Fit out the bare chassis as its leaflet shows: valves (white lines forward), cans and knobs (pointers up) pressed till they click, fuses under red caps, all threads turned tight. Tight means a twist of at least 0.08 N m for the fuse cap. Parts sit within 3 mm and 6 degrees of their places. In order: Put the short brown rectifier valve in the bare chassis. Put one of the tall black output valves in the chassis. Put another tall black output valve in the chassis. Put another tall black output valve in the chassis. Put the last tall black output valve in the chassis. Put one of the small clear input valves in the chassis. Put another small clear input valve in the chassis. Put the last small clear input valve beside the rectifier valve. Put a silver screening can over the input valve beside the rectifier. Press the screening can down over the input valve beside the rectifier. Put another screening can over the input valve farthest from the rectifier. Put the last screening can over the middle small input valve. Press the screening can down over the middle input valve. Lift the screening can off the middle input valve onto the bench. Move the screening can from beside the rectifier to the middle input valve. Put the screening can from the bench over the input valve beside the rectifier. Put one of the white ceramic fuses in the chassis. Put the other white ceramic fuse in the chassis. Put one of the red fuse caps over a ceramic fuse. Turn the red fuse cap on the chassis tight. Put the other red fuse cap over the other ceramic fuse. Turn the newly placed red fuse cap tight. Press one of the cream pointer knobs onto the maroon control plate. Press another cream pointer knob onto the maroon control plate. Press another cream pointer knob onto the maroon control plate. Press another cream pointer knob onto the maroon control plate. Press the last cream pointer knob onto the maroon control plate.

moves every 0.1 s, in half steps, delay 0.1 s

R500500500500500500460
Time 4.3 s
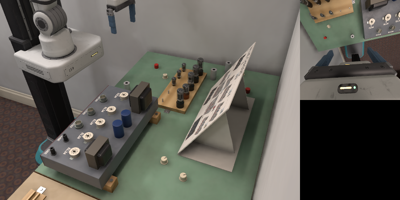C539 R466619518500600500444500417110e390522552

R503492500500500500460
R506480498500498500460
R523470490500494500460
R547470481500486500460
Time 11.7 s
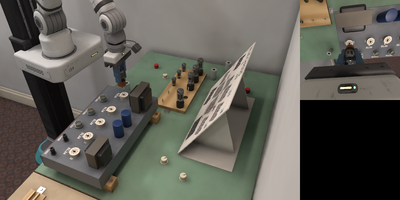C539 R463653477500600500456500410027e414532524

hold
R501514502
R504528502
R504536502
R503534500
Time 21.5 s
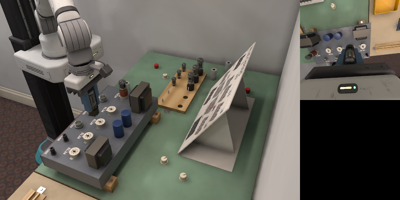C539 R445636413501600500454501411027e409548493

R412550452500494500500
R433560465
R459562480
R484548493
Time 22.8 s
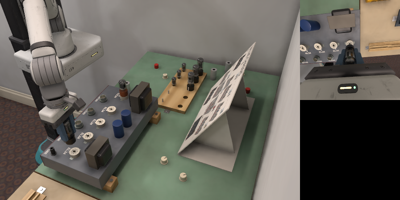C539 R430656405500600500456500410027e404555483

R502538499
R500530500
R500522500
R500516500
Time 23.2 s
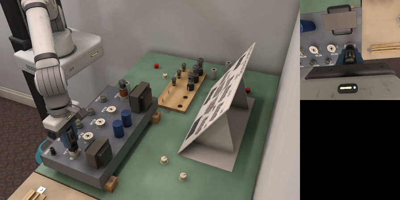C539 R430662405500600500456500410027e405558481

R500514500
R500518500
R500518500
R500520500
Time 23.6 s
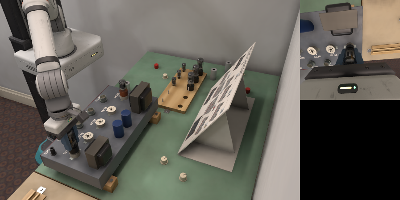C539 R430664405500600500456500410027e405558481

R500524500
R500528500
R500532500
R500526500
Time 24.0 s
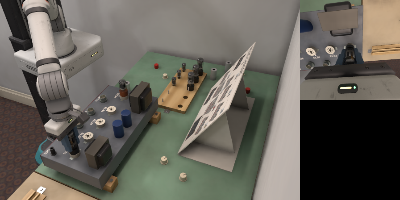C539 R430665405500600500456500410027e406559480

hold
hold
R500514500
R500506500
R500500500
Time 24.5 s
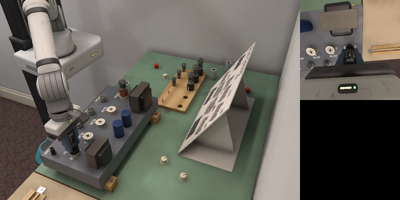C539 R430665405500600500456500410027e406559480

R500496500
hold
hold
R500496500500500500513
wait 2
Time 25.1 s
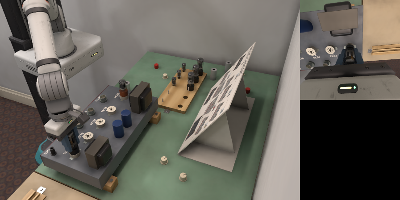C539 R430665405500600500456500410029e406559480

hold
hold
hold
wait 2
R500484500
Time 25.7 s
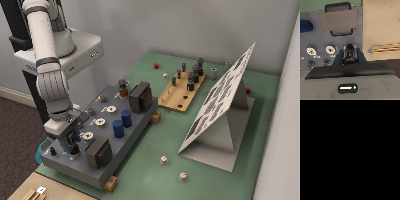C539 R430665405500600500456500410040e406559480

R500464500
R500438500
R500418503500500500504
R504410505
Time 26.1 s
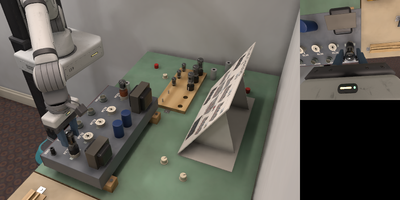C539 R430653405500600500456500410040e404554484

R512414511500498500500
R533434532500490500500
R554454554500484500500
R570474572500478500500
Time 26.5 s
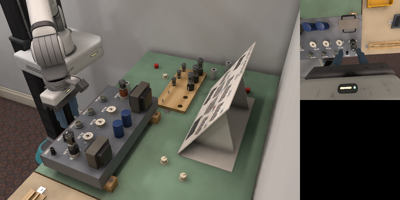C539 R437639412500600500462500407044e405547492

R578490578502474499500
R583500582503472500500
R584506583501472502500
R583508584500470500500
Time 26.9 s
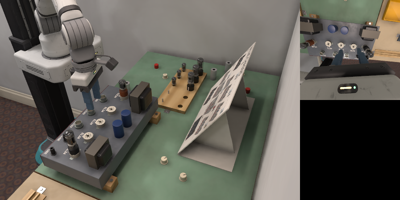C539 R453638429500600500481500402044e412542502

R581510583499468498500
R580512581502466499500
R583514582502466499500
R581514583500466500500
